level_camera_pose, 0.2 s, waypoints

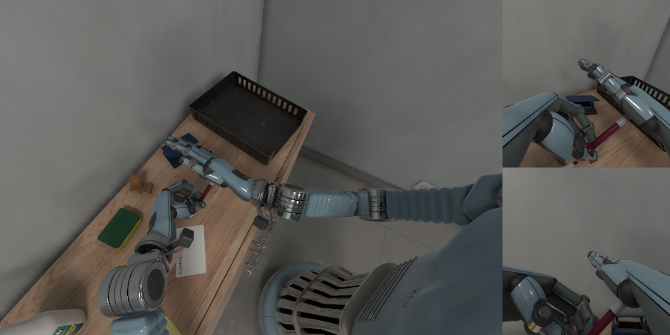R -122 507 234, -72 61 -31, -60 -35 72, 54, tips 58 140 61, 29 204 87, 5 218 92, -19 206 88, -44 175 77. L -100 524 208, 67 69 28, 52 -17 -84, 3, tips 17 -78 125, 26 -98 127, 6 -97 126, -11 -97 122, -28 -97 106. Camera 1448, 5 86 51, 100 -6 0
R470627308428561469440465572054t500500500i500500500m500500500r500500500l500500500 L475631302567569528552483416003t500500500i500500500m500500500r500500500l500500500

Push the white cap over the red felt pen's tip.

R468629307428561469439465572054t499500500i500500499m500500501 L475631302567569528552483416000t502485493i497511497m500505499r500503499
